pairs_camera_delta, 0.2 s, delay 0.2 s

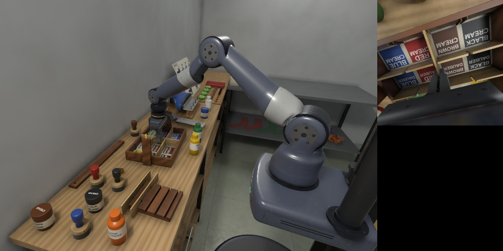R -143 67 1013, -5 89 45, -21 43 -88, 3. Base. Camera 564, 5 -89 -45

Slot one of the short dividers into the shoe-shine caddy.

position x=+0 y=+3 z=+1 rotation rx=+0.1 ry=+0.0 rz=-0.1 grip=+15 | base forward=+0 left=+0 turn_left=+0.0
